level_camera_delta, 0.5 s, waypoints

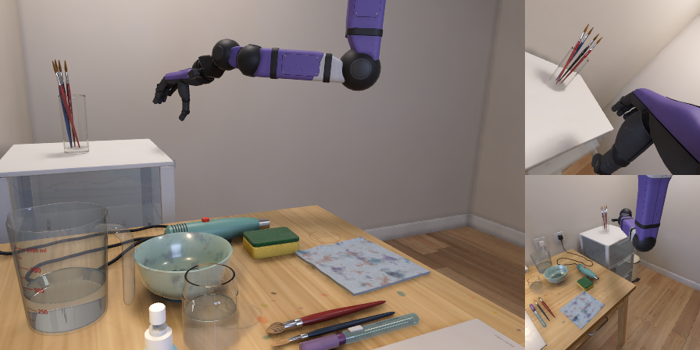R -256 89 1154, -34 91 24, -80 -41 44, 81, tips 15 0 122, 21 95 121, 4 96 123, -12 96 120, -28 94 102. Camera 327, 0 23 97, 100 -2 0

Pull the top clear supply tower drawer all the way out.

R603549513513474511501t500500500i500501500r500500500
